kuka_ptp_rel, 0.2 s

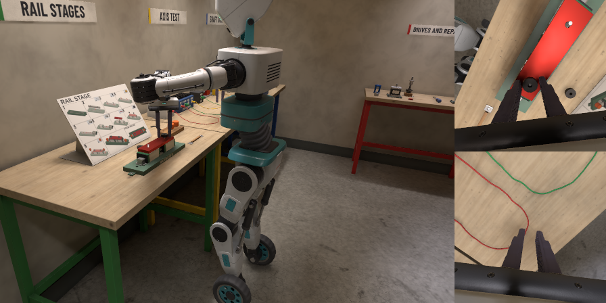R joints 97 78 -101 107 90 -86 -101, 405 -415 122, 0 0 -100, -77 -64 0, 22. L joints 77 60 -85 128 81 -89 23, 352 229 94, 1 0 -100, 70 71 0, 37. Torso joints 391. Base. Camera -499 1332 588, 40 -83 -38, -89 -45 5

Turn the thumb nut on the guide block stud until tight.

L: PTP_REL {A1 -1.36, A2 -0.25, A3 1.45, A4 -0.27, A5 -0.06, A6 -0.78, A7 22.17}
